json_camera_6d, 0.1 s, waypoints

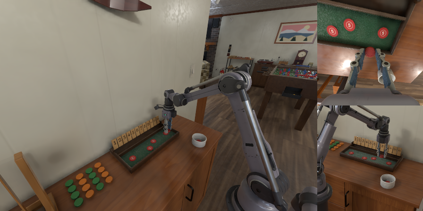R 60 148 854, -1 90 43, 56 -36 75, 30. Camera 599, 0 -90 -43
{"arm": {"position": [0.060, 0.148, 0.854], "rotation": [-0.829, -0.247, 0.502, 0.559, -0.358, 0.748], "gripper": 0.030}}

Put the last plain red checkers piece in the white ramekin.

{"arm": {"position": [0.092, 0.150, 0.847], "rotation": [-0.829, -0.246, 0.502, 0.559, -0.358, 0.748], "gripper": 0.001}}
